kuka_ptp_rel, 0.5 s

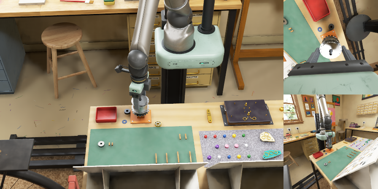R joints 34 23 8 121 -5 37 -93, 420 -192 107, 0 0 -100, -94 33 0, 73. Torso joints 531. Base. Camera 1534 -172 1266, -70 -1 -71, 2 100 -3

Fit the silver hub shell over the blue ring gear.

PTP_REL {A1 -0.07, A2 0.59, A3 -0.08, A4 0.08, A5 -0.16, A6 -0.66, A7 0.12}
GRIP(67.3)
